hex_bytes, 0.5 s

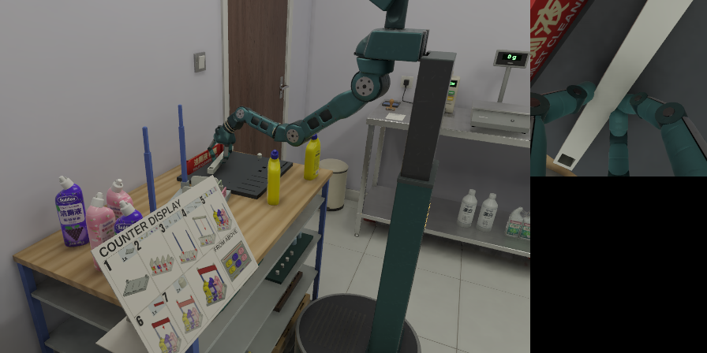R -178 664 1646, -14 99 4, 97 14 -18, 14, tips 0 -33 153, 5 3 152, -6 3 146. Base. Camera 718, 1 41 91, 100 -2 0

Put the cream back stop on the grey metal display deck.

75C7432C98097DE7E7E6380080C7EE80C7FF80C7E87F2803800800800
